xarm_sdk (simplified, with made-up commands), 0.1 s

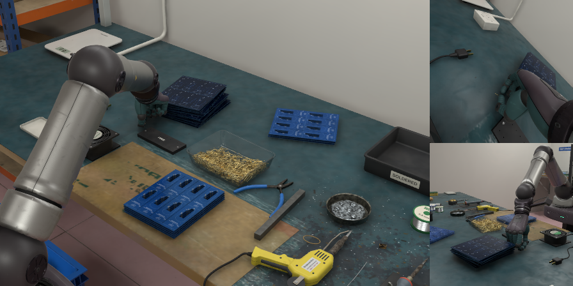R 662 354 -1, -5 13 -99, 86 50 2, 0, tips 17 36 106, 18 58 108, 7 44 74, -10 40 66, -22 39 59. Base. Camera -263 -746 821, 63 57 -53, 67 -74 -1
arm.set_servo_cartesian([662.0, 354.1, -1.4, 178.8, -7.9, 120.3])
arm.set_gripper_position(0)
arm.move_thumb(17.2, 36.2, 105.9)
arm.move_index(18.4, 57.8, 107.9)
arm.move_middle(6.5, 43.8, 74.1)
arm.move_ring(-10.1, 40.3, 65.8)
arm.move_little(-21.5, 38.9, 59.3)
base.move(0.0, 0.0, 0.0)

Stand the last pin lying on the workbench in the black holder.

arm.set_servo_cartesian([661.9, 354.6, -3.6, 178.8, -7.9, 120.3])
arm.set_gripper_position(3)
arm.move_thumb(17.1, 36.0, 106.0)
arm.move_index(18.2, 57.7, 107.5)
arm.move_middle(6.5, 43.7, 74.2)
arm.move_little(-21.2, 39.0, 59.5)
base.move(0.0, 0.1, 0.0)
